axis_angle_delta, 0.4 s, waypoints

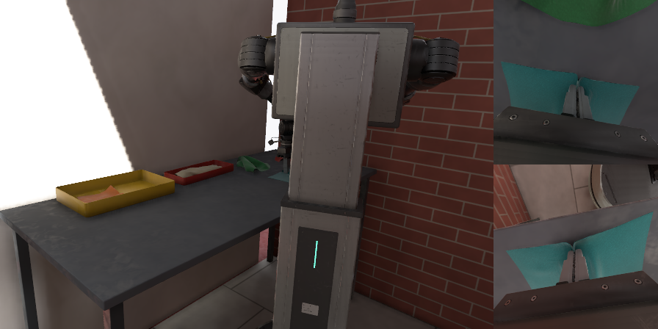R 478 16 14, 2 4 -100, -94 35 0, 2. L 555 217 14, -1 -4 -100, 93 -36 0, 2. Base. Camera -1043 -47 448, 93 27 -25, 29 -96 4

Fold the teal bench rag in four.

right position: 0.1 -0.1 3.7; rotation: -0.49 0.86 -0.13 0.2; gripper: 0.0
left position: 0.0 0.2 3.7; rotation: 0.47 0.88 -0.06 0.6; gripper: 0.0
